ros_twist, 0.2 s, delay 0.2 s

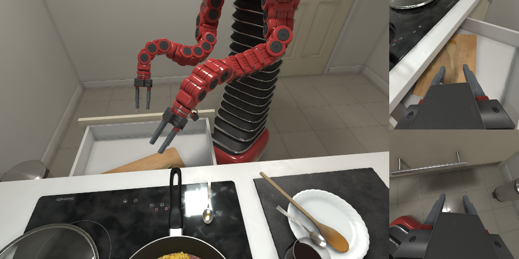R 635 -206 39, 49 29 -82, 50 -86 -1, 44. L 825 128 155, 71 -14 -69, -19 -98 1, 44. Camera 1129 574 756, -53 -47 -71, -65 76 -2

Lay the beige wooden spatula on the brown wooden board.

right_twist: {linear: {x: 0.001, y: 0.000, z: -0.004}, angular: {x: 0.00, y: 0.00, z: 0.00}}
right_gripper: {position: 0.044}
left_twist: {linear: {x: 0.001, y: -0.006, z: 0.000}, angular: {x: 0.00, y: 0.00, z: 0.00}}
left_gripper: {position: 0.044}
